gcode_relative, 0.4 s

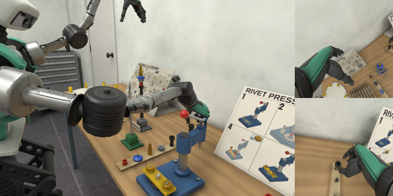R 728 -188 105, 8 36 -93, 97 -22 -1, 19, tips 15 23 124, 15 71 125, 6 43 75, -10 40 66, -22 39 59. L 599 157 534, 0 0 -100, -100 0 0, 96, tips 15 12 123, 21 -106 124, 4 -106 125, -13 -107 122, -28 -104 102. Base. Camera 211 -779 468, 42 85 -32, 90 -45 -1

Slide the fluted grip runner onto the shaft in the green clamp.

T1 G91 G1 X-0.6 Y2.9 Z-20.8 A0.0 B0.0 C0.0 S19.7
